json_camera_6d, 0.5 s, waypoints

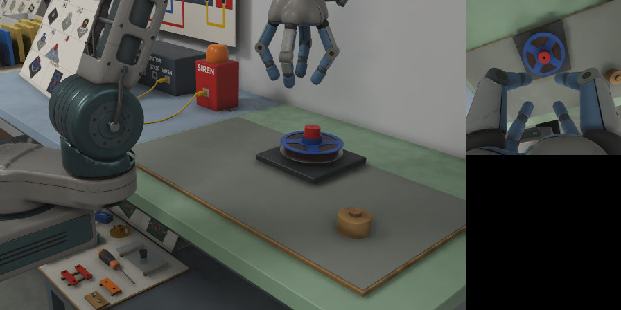R 118 -154 1053, 0 92 38, -36 35 -86, 59, tips 0 -39 157, 40 0 157, 0 39 158, -40 0 157. Base. Camera 1308, 0 -92 -38
{"arm": {"position": [0.118, -0.154, 1.053], "rotation": [0.933, 0.140, -0.332, -0.361, 0.354, -0.863], "gripper": 0.059, "thumb": [0.000, -0.039, 0.157], "index": [0.040, 0.000, 0.157], "middle": [0.000, 0.039, 0.158], "ring": [-0.040, 0.000, 0.157]}, "base": [0.000, 0.000, 0.000]}

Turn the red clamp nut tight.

{"done": true}
